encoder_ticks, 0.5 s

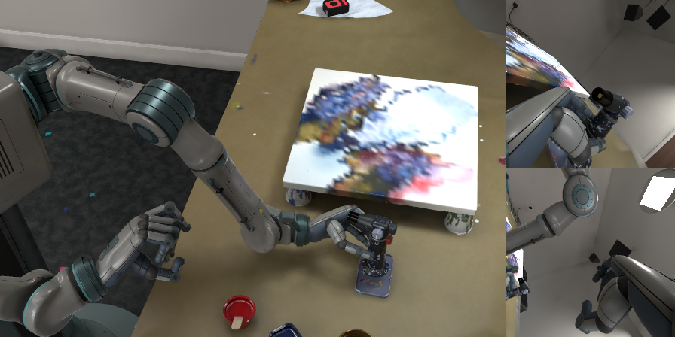R joints 134 25 38 111 -86 55 -38, 548 104 1069, 66 66 -35, -24 63 74, 19, tips 16 21 105, 17 74 105, 6 36 86, -8 31 78, -18 32 70. L joints 106 5 -15 85 13 74 60, 677 446 836, 99 5 -14, 3 -99 -11, 28, tips 16 -15 123, 20 -60 122, 4 -57 123, -13 -53 120, -28 -54 107. Torso joints 728. Camera 1021 -245 1831, -48 50 -72, 75 66 -4
3577,2335,2475,3316,1073,2669,1616,19,16,21,105,17,74,105,6,36,86,-8,31,78,-18,32,70,3250,2102,1872,3017,2192,2890,2728,28,16,-15,123,20,-60,122,4,-57,123,-13,-53,120,-28,-54,107,728

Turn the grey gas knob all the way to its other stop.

3577,2335,2475,3316,1073,2669,1616,19,16,21,105,17,74,105,6,36,86,-8,31,77,-18,32,70,3226,2105,1874,2989,2201,2880,2710,13,17,-58,107,20,-43,117,5,-35,110,-12,-48,117,-28,-54,107,728
